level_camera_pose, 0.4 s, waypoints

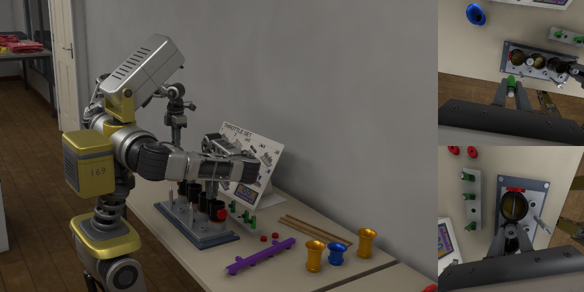R -9 782 1709, 0 100 0, -63 0 -78, 26. L -158 644 1901, 0 100 0, 48 0 -88, 17. Base. Camera 931, 1 33 95, 100 -2 0
R498696677500600500437500422026 L460661725500600500548500412017 B500500500

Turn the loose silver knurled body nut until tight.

R498696677500600500449500414041 L461661725500600500549500413000
